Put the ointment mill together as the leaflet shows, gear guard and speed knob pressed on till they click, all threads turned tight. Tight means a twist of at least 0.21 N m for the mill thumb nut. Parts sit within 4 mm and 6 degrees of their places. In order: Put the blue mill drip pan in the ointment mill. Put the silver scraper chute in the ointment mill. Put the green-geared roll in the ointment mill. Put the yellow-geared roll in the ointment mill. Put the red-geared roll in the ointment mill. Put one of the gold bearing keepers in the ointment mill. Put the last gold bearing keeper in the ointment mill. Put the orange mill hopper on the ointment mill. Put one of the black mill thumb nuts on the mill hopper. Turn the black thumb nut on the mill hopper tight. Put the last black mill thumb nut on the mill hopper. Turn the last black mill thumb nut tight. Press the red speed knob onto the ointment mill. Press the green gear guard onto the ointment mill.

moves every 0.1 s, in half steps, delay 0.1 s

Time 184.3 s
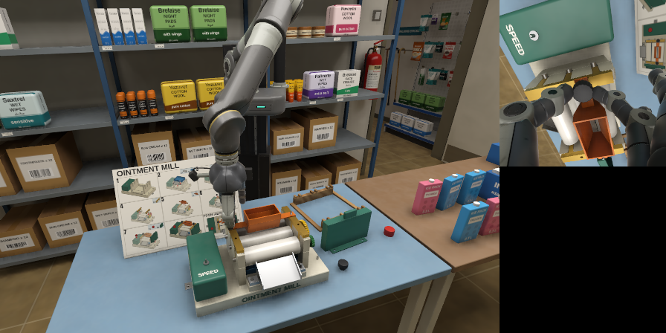C526 R484616414500600500508500600024t500475675i530595676m500523678r470595676e526480474

hold
hold
Rt500507498m500484495
R502498494500498500500t500502499m500494498
Rt500499500m500501500
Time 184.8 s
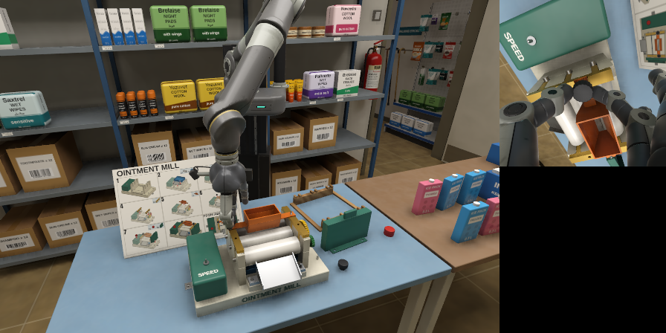C526 R484616414500600500510500599025t500475676i530595676m500524679r470595676e526480474

R500500496500490500500t500498500m500501500
R500502500500450500500t500496500m500501499
R500502502500408500500t500495500m500502499
R496494502500392500500t500494500i500514493m500505499r500514493
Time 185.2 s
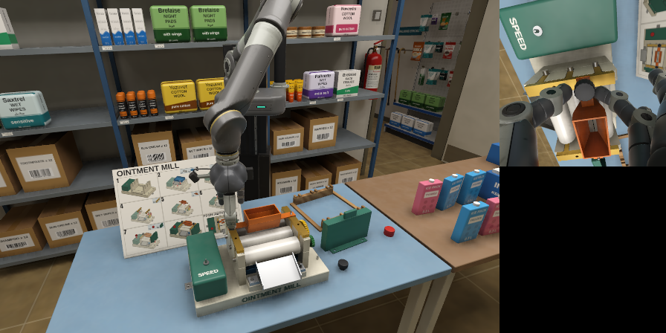C526 R485616414499600500473500596032t500472676i530595676m500527678r470595676e521478474

R498486502500390500500i500517491m500505499r500520489
R500484502500388500500i500516490m500503500r500519488
R500488502500390500500i500516489r500515489
R500494500502390500500i500513490m500499500r500511492e440478502
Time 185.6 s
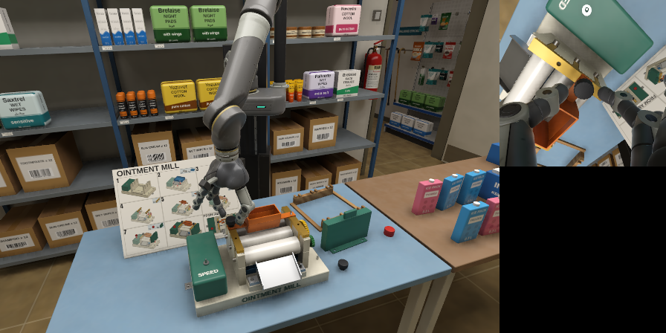C526 R484613414499600499409500542040t500468676i530615665m500532678r470617663e510471475

R500498500502390500500i500509493m500499500r500507494
R498498500500392498500i500503497r500503497
R500500502502390498500i500504496r500502498
R500500500502390500500r500503497
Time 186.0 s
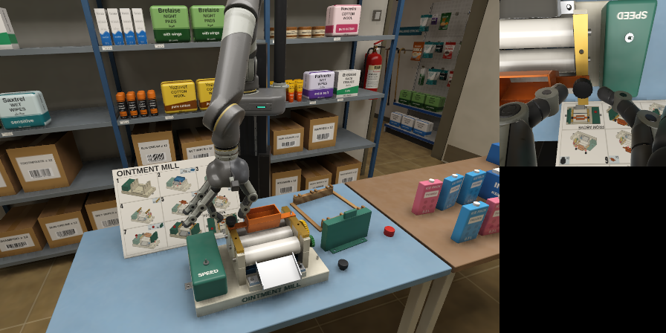C526 R484613414500600500409500458040t500467676i530622660m500531678r470621661e498468476

R500500500500390500500i500504496
R500504500500392500500i500505496r500505496
R500508502500392500500r500505496
R500514500502390500500i500503497
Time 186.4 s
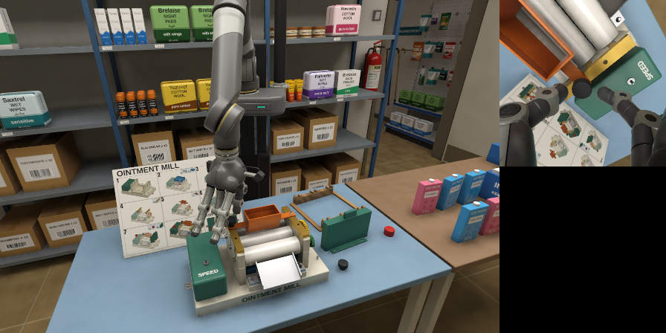C526 R484614414499600499472499404040t500467676i530624657m500531678r470622659e488467476

R500516500502390500500
R500514500500392498500
R498508498500400498500
R494504482500438500500
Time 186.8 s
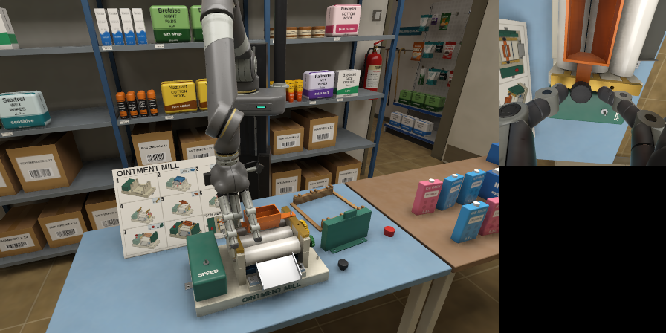C526 R484617414500600500553500415040t500467676i530625656m500531678r470625657e478470475

R496502468500480500500
R510500488
R526500516
R540500518t500503500
